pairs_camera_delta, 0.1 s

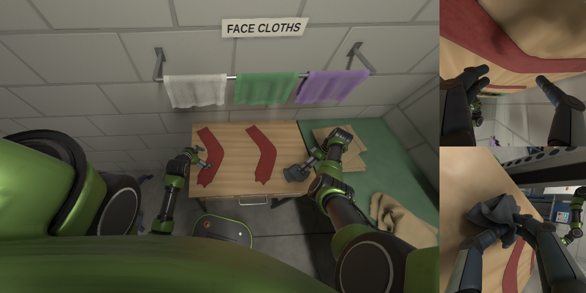R 443 126 840, -67 71 21, -42 -14 -90, 2, tips 0 -13 143, 12 6 147, -12 6 148. L -76 58 853, 57 11 82, -42 -81 40, 79, tips 0 49 146, 12 -47 147, -12 -47 147. Base. Head 14 60. Camera 1637, 0 -50 -87

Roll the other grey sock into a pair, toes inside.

R: position x=+8 y=-16 z=-14 rotation rx=-0.6 ry=-0.2 rz=+0.7 grip=-2 thumb thumb_x=+0 thumb_y=+24 thumb_z=-12 index index_x=+0 index_y=-22 index_z=-13 middle middle_x=+0 middle_y=-24 middle_z=-13 | L: position x=+0 y=+0 z=+0 grip=+1 thumb thumb_x=+0 thumb_y=+0 thumb_z=+0 index index_x=+0 index_y=+0 index_z=+0 middle middle_x=+0 middle_y=+0 middle_z=+0 | base forward=+0 left=+0 turn_left=+0.0
